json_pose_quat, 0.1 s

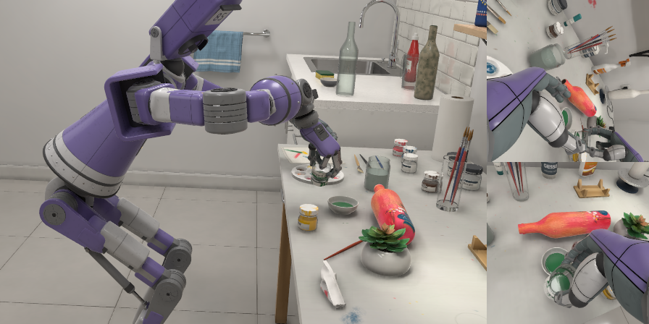R 560 -165 123, 0 38 -93, 76 -60 -24, 42, tips 14 16 124, 24 72 125, 6 74 125, -10 42 56. L 570 22 168, 0 -100 0, -86 0 50, 76, tips 15 -1 125, 24 -93 126, 6 -92 125, -10 -41 66. Camera 353 -1591 612, -1 95 -32, 100 2 4
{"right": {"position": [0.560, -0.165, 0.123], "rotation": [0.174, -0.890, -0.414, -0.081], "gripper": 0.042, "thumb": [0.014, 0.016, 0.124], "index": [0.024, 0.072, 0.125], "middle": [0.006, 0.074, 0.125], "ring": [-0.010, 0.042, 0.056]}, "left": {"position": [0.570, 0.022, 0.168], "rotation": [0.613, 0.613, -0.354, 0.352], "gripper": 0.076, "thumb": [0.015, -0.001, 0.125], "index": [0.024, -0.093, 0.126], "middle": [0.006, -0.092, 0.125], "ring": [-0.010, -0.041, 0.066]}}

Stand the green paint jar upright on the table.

{"right": {"position": [0.562, -0.159, 0.131], "rotation": [0.250, -0.872, -0.405, -0.116], "gripper": 0.027, "thumb": [0.016, 0.038, 0.120], "index": [0.023, 0.062, 0.123], "middle": [0.006, 0.063, 0.122], "ring": [-0.010, 0.043, 0.056]}, "left": {"position": [0.570, 0.022, 0.169], "rotation": [0.612, 0.612, -0.355, 0.353], "middle": [0.006, -0.093, 0.125]}}
